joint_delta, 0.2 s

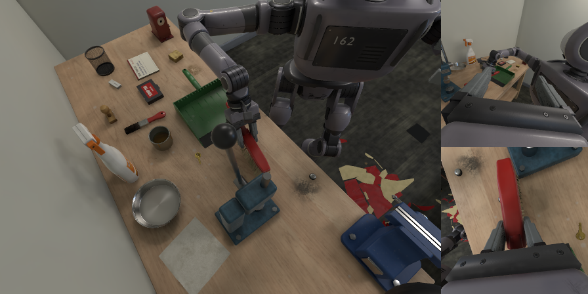R joints 100 75 -97 117 -91 63 8, 453 -302 69, 38 26 -89, 57 -82 1, 40. L joints 68 31 -28 99 -46 74 -33, 375 71 359, -30 -95 -7, -95 30 2, 94. Torso joints 335. Camera 811 -291 692, -45 -13 -88, -18 98 -6

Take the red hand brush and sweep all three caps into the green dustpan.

R517440493525433518685490 L500500500501500500500500
